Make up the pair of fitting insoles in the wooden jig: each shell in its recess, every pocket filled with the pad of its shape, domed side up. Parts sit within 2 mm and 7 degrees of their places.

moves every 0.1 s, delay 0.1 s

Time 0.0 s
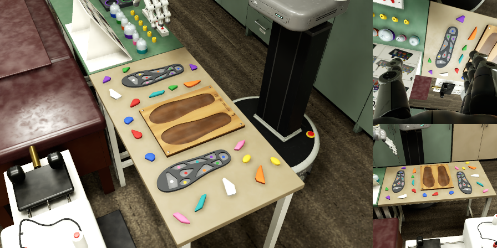C546 R460687574500600500558500419152t500408676i530590678m500590678r470590678e540560585

hold
B500500504
B500500515
B500500530
R501500498 B500500544
B500500556
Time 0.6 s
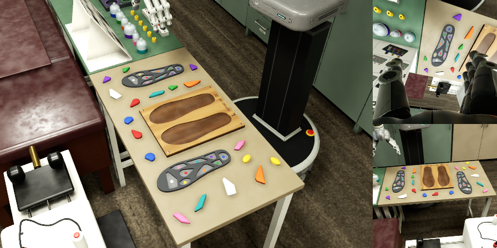C546 R461687568500600500562500421152t500408676i530590678m500590678r470590678e541560582

B500500564
B500500569
R500500499 B500500571
B500500570
B500500565
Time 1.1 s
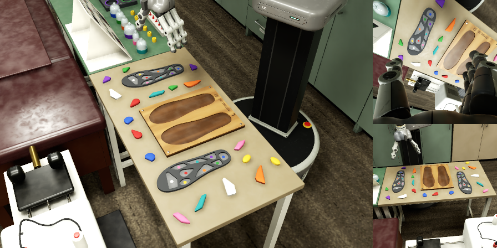C546 R474687531500600500581500441152t500408676i530590678m500590678r470590678e546560568

B500500557
R500499501 B500500546
B500500533
R499500501 B500500519
B503500504
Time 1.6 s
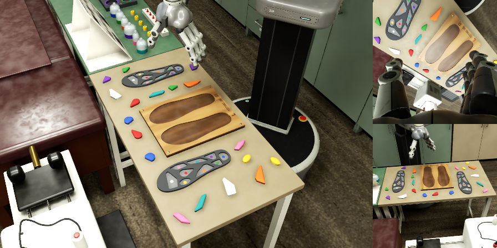C546 R488687509500600500590500456152t500408676i530590678m500590678r470590678e553560557

R499500502 B515500491
B530499482
R498502497 B542499476
R498502498 B547499476
B544499477
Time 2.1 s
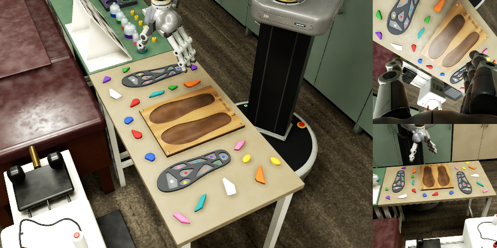C546 R477687503500600500588500452152t500408676i530590678m500590678r470590678e546560549

B533499482
R501499501 B517500491
hold
hold
hold
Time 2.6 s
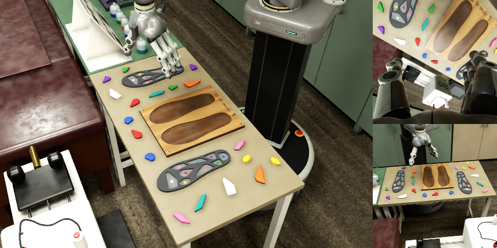C546 R468687498500600500585500448152t500408676i530590678m500590678r470590678e537560539

hold
Ri500501500r500501500
Ri500508497r500508497
Ri500517491r500517491
Ri500528483r500528483
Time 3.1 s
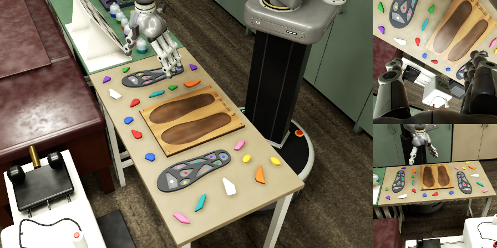C546 R468687498500600500585500448152t500408676i530594677m500590678r470594677e537560539

Ri500524485r500524485
Ri500518487r500518487
Ri500509492r500509492
hold
hold
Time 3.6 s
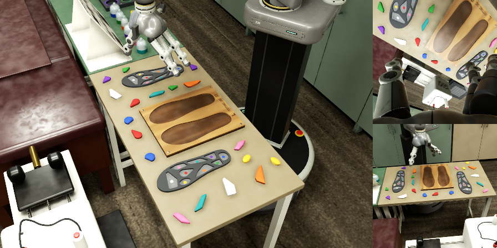C546 R468687498500600500585500448152t500407676i530622659m500590678r470622659e537560539

R499503504500502500500t500506500m500494500
R499506508500503500500t500512500m500488500
R498510513500505499500m500489500
R497512516499507499500t500510499m500490499
R496515519499508500500t500508499m500489499
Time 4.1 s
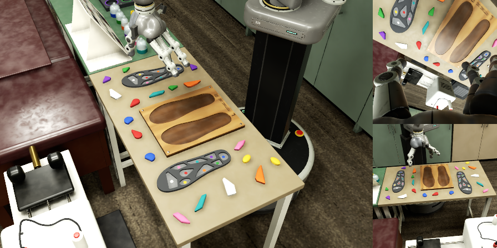C546 R467690502501600500582499443137t500418676i530624657m500578679r470624657e536561539

R496516522499509500500t500507500m500489500
R497517523500509499500t500507500m500488500
R496517522500509499500t500507500m500487500
R496517521499509499500t500507500m500488500
R497517522499509499500t500508500m500488500
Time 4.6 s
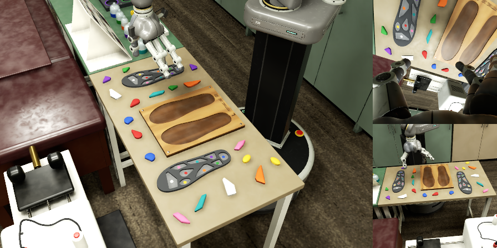C546 R465699514502600498571497430109t500429676i530624657m500561678r470624657e531563542

R496517523499509500500t500508500m500488500
R496516521499509500500t500509500m500488496
R497516522499509500500t500509500m500488491
R497517522499508500500t500510500m500487484
R496517522500509499500t500510500m500488486
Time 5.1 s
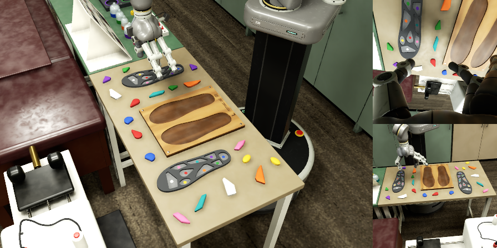C546 R463709526503600496558495418079t500439676i530624657m500542672r470624657e526566545

R496517522500509499500t500510500m500489491
R496516522499509500500t500509497m500491496
R497516522499509500500t500511491m500497499
R497517522499509500500t500512486m500497499
R496517522499509500500t500512484
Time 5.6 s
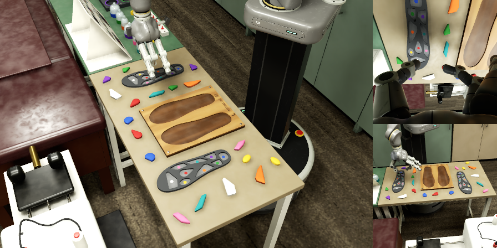C546 R461718538503600494542493410050t500455672i530624657m500528660r470624657e519570550

R496517522499509500500t500511489
R496516522499509500500t500509494m500499500
R497517522499509500500t500506499
R497517521499508500500t500498504i500499502m500493498r500499502
R497514519499508500500t500494502i500500501m500500501r500500501
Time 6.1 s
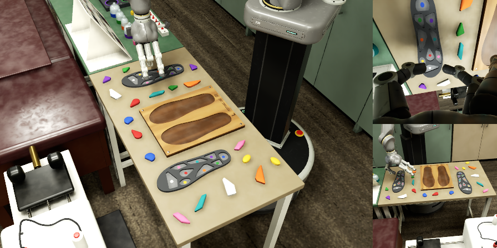C546 R458728550503600492526491404034t500469658i530624657m500527660r470624657e512576556

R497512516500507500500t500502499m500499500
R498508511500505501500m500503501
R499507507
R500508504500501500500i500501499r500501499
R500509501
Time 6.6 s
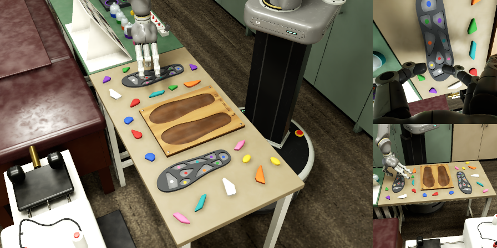C546 R457733557502600491517491402033t500470658i530624658m500526660r470624658e508580561

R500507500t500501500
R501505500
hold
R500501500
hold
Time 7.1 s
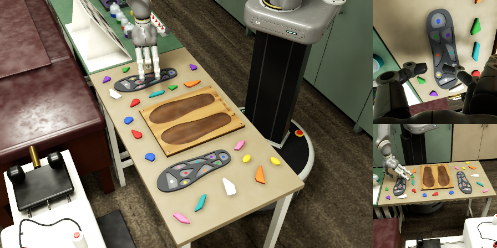C546 R457737557502600491517491402032t500471658i530623658m500526660r470623658e506583561

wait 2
R494505494
R489510489
R488512488
R489511490
R492511493
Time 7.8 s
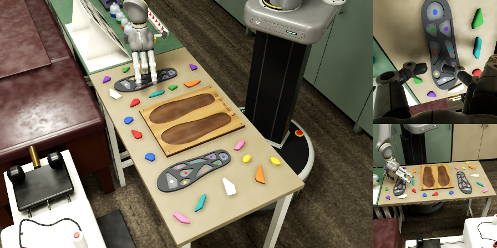C546 R453740553502600491517491402032t500471658i530623658m500526660r470623658e503587559

R494511495
R497513496
R499513498
R500509500
R500504501e498503499
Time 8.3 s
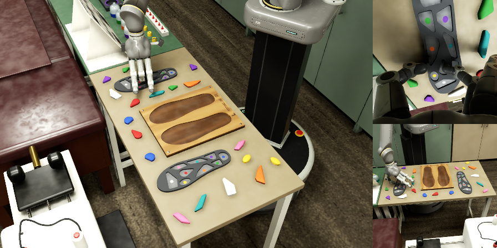C546 R451746551502600491517491402032t500471658i530623658m500526660r470623658e499593557

Re500501499
hold
hold
R500500500t500504500m500496500
Rt500505500m500495500
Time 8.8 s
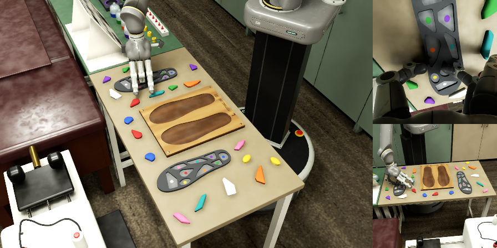C546 R451748551502600491517491402032t500471658i530623658m500526660r470623658e499593557

hold
Rt500504500m500495500
Rt500504497i500499500m500490495r500499500
Rt500510494i500496503m500480489r500496503
Rt500516491i500493506m500472483r500493506
Ri500493505m500473483r500493505
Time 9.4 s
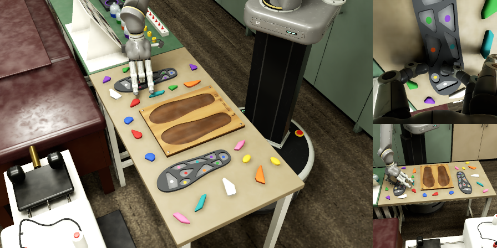C546 R451748551502600491517491402026t500474658i530619662m500523661r470619662e499594557

Rt500517491i500494504m500472483r500494504
Ri500495504r500495504
Ri500492505r500492505
R500499500i500492505r500492505
R500493500i500494504m500472483r500495503
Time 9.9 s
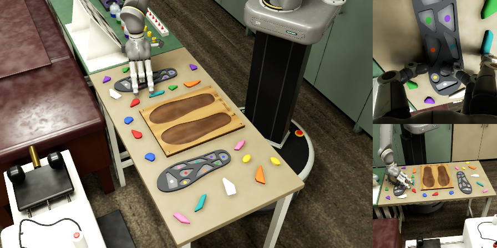C546 R451748551502600491517491402026t500474658i530611668m500523661r470610669e499593557

R501485498t500518490i500494504r500496502
R506480490i500495503r500496502
R512479480499499500500i500498501
R518482468r500496502
R523485458i500499500
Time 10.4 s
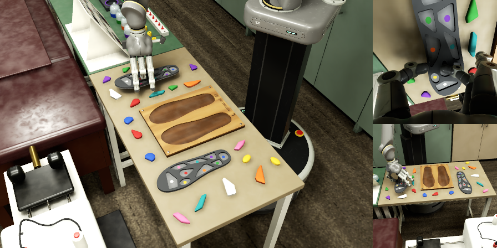C546 R453740546502599490517490402026t500474659i530602674m500523660r470601674e503587555

R528489450499499499500e516485469
R531493445i500497501r500497501e516488467
R532496444499499499500i500497501
R532498444499499499500i500496502
R532500444499499499500i500496502r500498501
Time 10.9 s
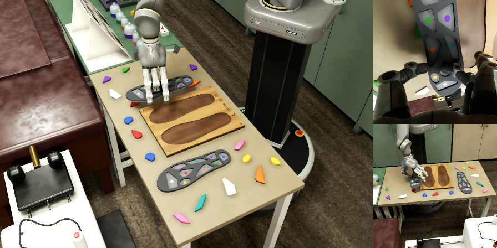C546 R467735522502599489518489402026t500474659i530600674m500523660r470597675e512579539

R532500444499499499500
R531499444498499499500
R531499445498498499500
R528500451
R523501459
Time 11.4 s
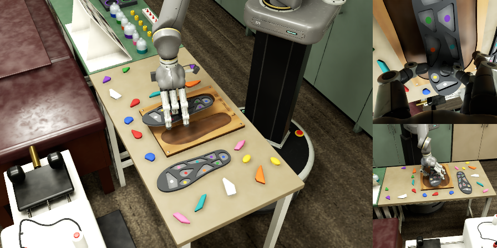C546 R487735488504599487520486403026t500474659i530596676m500523660r470595676e521578522

R517504470
R511508481499499499500
R505510491
R501510497
R500508500
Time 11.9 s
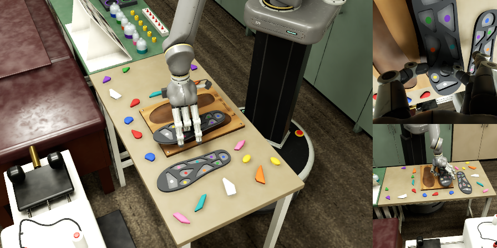C546 R495738474505599487521486403026t500474659i530596676m500523660r470595676e524581513

R500505501e499503497
Re501501497
R500500500
hold
R500500500
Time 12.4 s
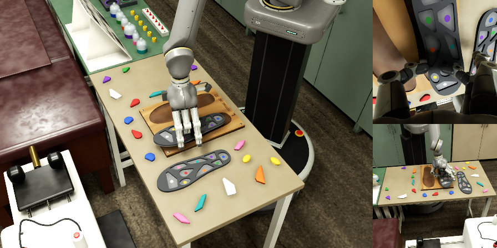C546 R495741474505599486521485403026t500474659i530596676m500523660r470595676e523583512

hold
hold
R506500506501501501500
R511501511
R514501513501500501500
R512501512502501500500
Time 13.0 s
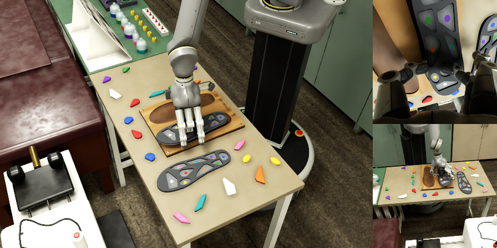C546 R498741476504599487521486403026t500474659i530596676m500523660r470595676e524582512

R508501508
R505501504501500500500
R502500502
R501500501
hold
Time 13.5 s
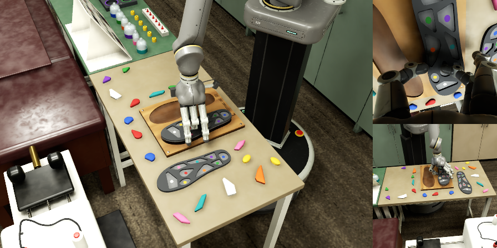C546 R502742480504599489520489403026t500474659i530596676m500523660r470595676e526581512

hold
hold
R500504501
R500508501
R500507501
R500504500
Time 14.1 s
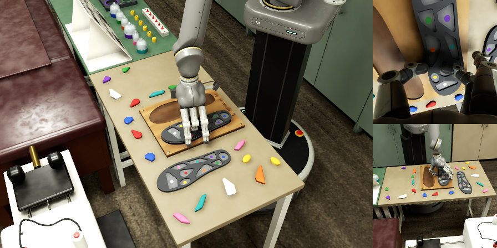C546 R502744480504599489520489403026t500474659i530596676m500523660r470595676e525582511

R500502500
hold
R499501501
Rt500514492i500499500m500479489
Rt500505498m500492497
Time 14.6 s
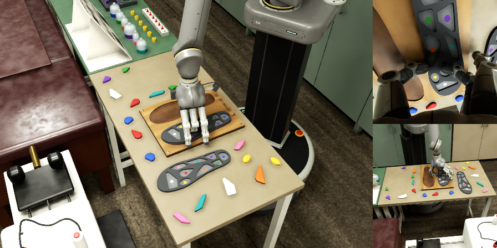C546 R501745480504599489520488403026t500474659i530596676m500523660r470595676e523583511

R500500501t500499500i500501500m500501500
Rt500497500i500501500m500502500
Rt500496500m500504500
hold
hold
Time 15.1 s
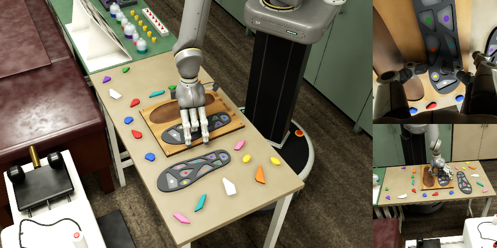C546 R501745481504599489520488403031t500471658i530596676m500525661r470596676e523583512

hold
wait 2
R500492500t500498500m500502500
R500483498r500498501
R500479489t500499500i500509495r500509495
R499481478501500501500i500516491m500500499r500517491
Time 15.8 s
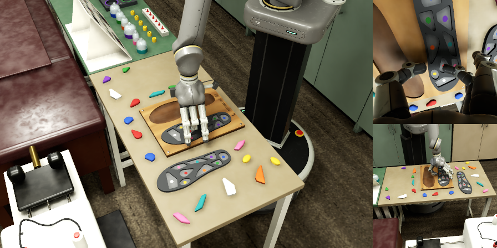C546 R501741480504599489520488403036t500469658i530596676m500528661r470595676e525581513

R497486464502499501500t500501500i500517490r500523486
R497493453i500516489
R495497445502499501500i500513490r500511491
R495499442502499501500i500511491r500509493
R496501446502499501500
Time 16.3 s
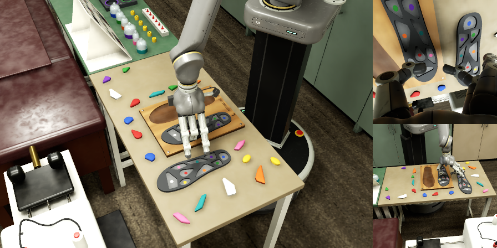C546 R500735459503600491521491403035t500469658i530617663m500528660r470618663e536582501

R496502455
R497506467501500501500
R498510478i500501499r500501499e506517484
R499512489
R500511497499499501500
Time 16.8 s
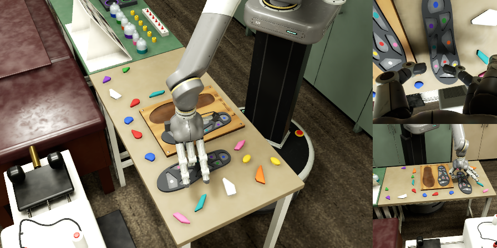C546 R498737438502600495522495403035t500469658i530624658m500528660r470624657e541594488

R499508501
R500505501
hold
hold
hold
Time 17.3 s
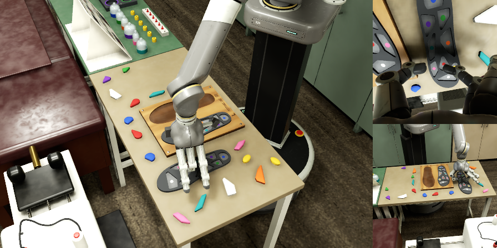C546 R498741436501600494523494403035t500469658i530624657m500528660r470625657e541596486

R501508500
R502516500
R501516500
R500511500
R500507500
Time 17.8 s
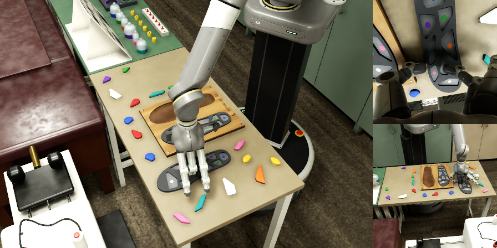C546 R498746437501600494523494403035t500469658i530624657m500528660r470625657e540600485

R500504500
hold
Rm500496501
hold
Rm500496501
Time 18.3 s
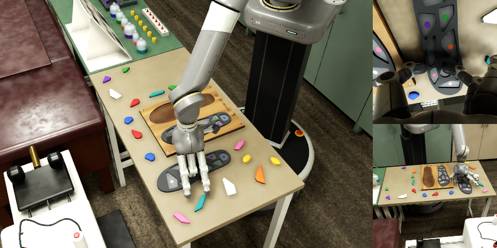C546 R499748436501600494523494403034t500470658i530624657m500527660r470625657e539601484

Rm500495500
Rm500494500
Rt500503499i500499501m500495498r500499501
Ri500496503m500495497r500496503
Ri500495504r500495504
Ri500495504r500495504
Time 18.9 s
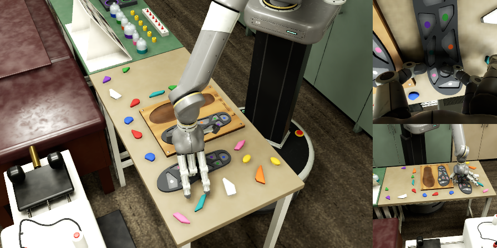C546 R499748436501600494523494403030t500470658i530622659m500523661r470622659e539601484

Rt500504498i500496503m500494497r500495504
Ri500496503m500493497r500495504
R499500501t500506498i500496504m500491496r500495504
R499493501
R499485502t500507498i500496503m500489496r500497502
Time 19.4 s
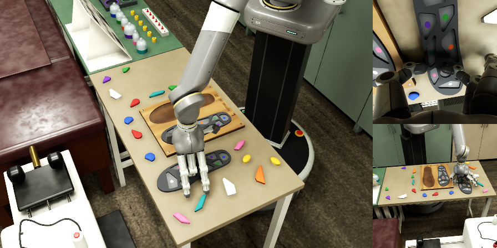C546 R499748437501600494523494403029t500471658i530617663m500524660r470616664e539601484

R498479510t500507497i500499500m500489495r500497502
R498479522499500499500t500508497m500487495r500495503
R495481535i500496503m500486494r500494504
R493485547498501499500t500509496i500492505m500486493r500494504
R493489555498501498500m500485492
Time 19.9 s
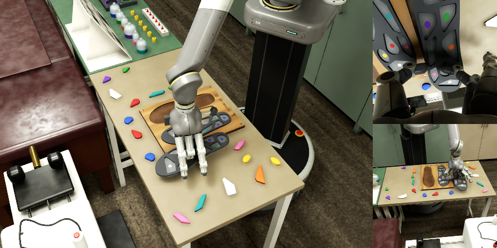C546 R497738448501600493523493403029t500471658i530613666m500524661r470609668e538590492

R492491560498500498500t500510496i500496503m500484492
R492495561i500499501
R492499562499501499500t500511495m500483491e480486538
R492500562498501498500m500482491e479489541
R491500561498501498500e479491544
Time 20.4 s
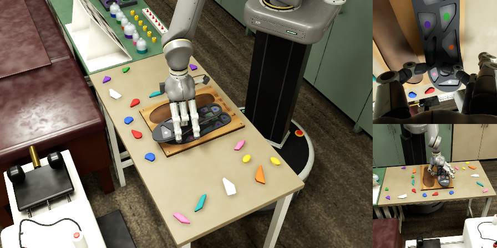C546 R492735481503599489522488403029t500471658i530607670m500524661r470606670e527579513

R492500554t500512494i500499500m500480489r500499501
R494501545499500499500
R496504532499500499500t500513494i500498501m500479489r500498501
R497508522i500497501m500478488r500498501
R498511511
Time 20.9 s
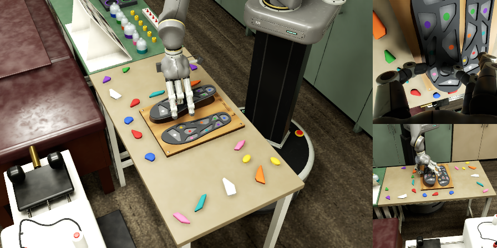C546 R489736506505599486521485403029t500471658i530605671m500524661r470605671e517576534

R500511503t500515493i500497502m500477487r500497501
R500508500
R500504500t500515492i500498502m500476486r500497502
R500502500
Rt500516491i500497501m500474485r500497501
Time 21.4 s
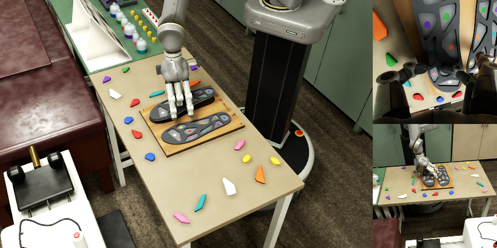C546 R488741508505599486521485403029t500471659i530602673m500524661r470602673e513579535

hold
R500500500t500517491i500497501m500473484r500497501
hold
Rt500518490i500497501m500472483r500498501
R500501500499500501500
R500505500499501505500i500497501r500497501
R500509500499501508500
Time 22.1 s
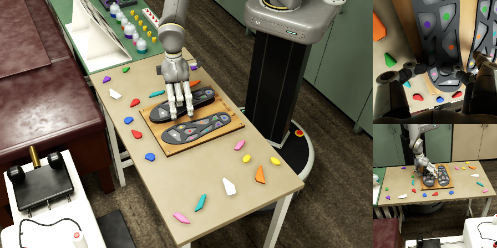C546 R488742508504599485521485403029t500471659i530596675m500524661r470597675e513580536

R501508499500500506500
R500505500500500503500
R501503501
hold
R500500501
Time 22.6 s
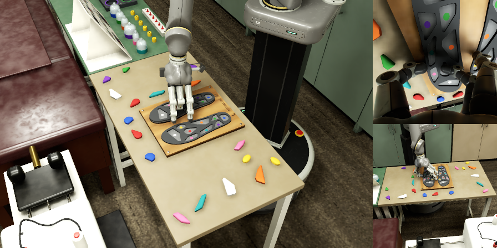C546 R488745508496599485521486403029t500471659i530595675m500524661r470595675e511582537

Rt500514493m500478488
Rt500505498m500492497
R500501500t500499500m500501500
Rt500498500m500502500
R500500500t500496500m500504500
Rt500495500m500504500
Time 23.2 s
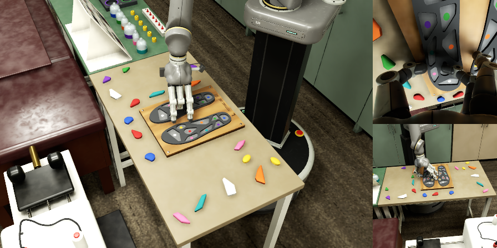C546 R488745508496599485521486403030t500471658i530595675m500524661r470595675e511582537

Ri500504498m500504500r500504498
Rt500497500i500505498
Rt500497501i500505498
Ri500502499
hold
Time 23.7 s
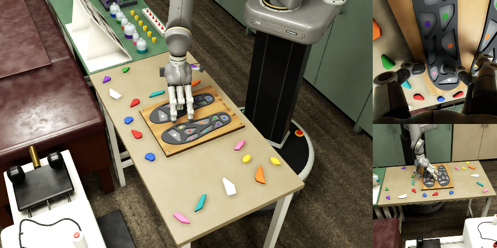C546 R488745508496599485521486403039t500467658i530600674m500529661r470598674e511582537

Ri500499500
hold
R500499501t500505500i500525483m500495499r500526483
R500492500t500507500
R500484501
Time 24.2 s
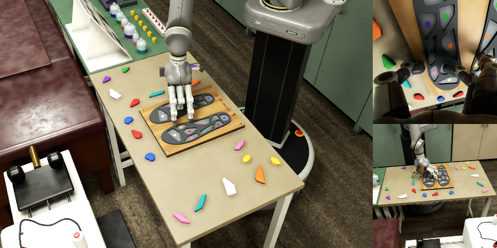C546 R488745508496599485521486403039t500466658i530603671m500528661r470603671e511581537

R503480507
R507481515501500499500t500501499i500501500m500496498r500501499
R511487525501499498500t500501500i500501500m500500499r500501499
R514493532501499498500t500500499i500499501m500497499r500500501
R516497539501498498500t500501500i500500499m500502501r500501499
